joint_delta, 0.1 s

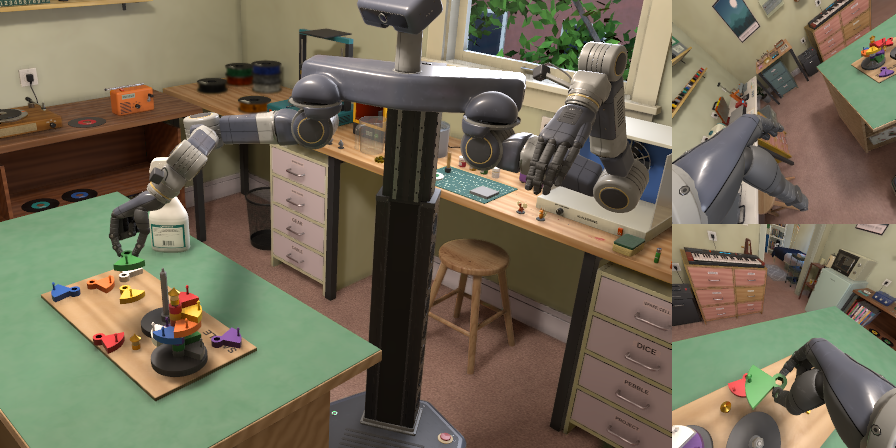R joints 83 81 -86 100 41 -81 106, 488 -500 192, 37 5 -93, 17 -99 1, 9, tips 15 30 124, 15 63 125, 7 45 63, -10 43 56, -22 41 51. L joints 72 88 -25 98 -83 115 -172, 373 339 437, 2 -5 -100, -92 38 -4, 96, tips 15 12 123, 21 -106 124, 4 -106 125, -13 -107 122, -28 -104 102. Torso joints 646. Base. Camera 1634 304 885, -87 -25 -42, -29 96 3

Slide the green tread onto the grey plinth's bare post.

R538502503515542569402491t502520493i503481493m500500500r500500500l500500500 L501498499502499499500500 T501 B500500500
